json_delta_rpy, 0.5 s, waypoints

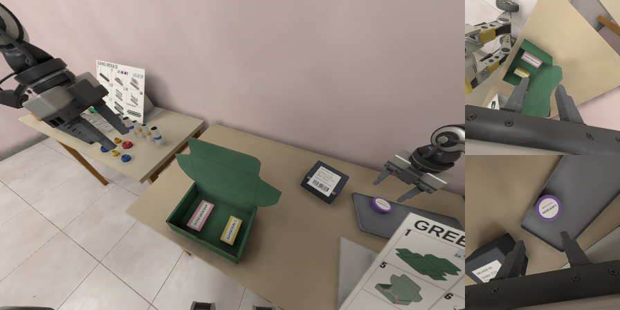R 407 -476 119, 0 1 -100, -85 -53 0, 59. L 383 284 320, 0 -35 -94, 100 1 0, 44. Base. Head 3 46. Camera 121 4 544, 70 4 -72, 5 -100 0

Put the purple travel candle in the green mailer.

{"right": {"position": {"x": 2.9, "y": -41.7, "z": -42.5}, "rotation": {"roll": -0.4, "pitch": -0.3, "yaw": -3.1}}, "left": {"position": {"x": 0.1, "y": 0.0, "z": 0.0}, "rotation": {"roll": 0.1, "pitch": 0.0, "yaw": -0.1}}}
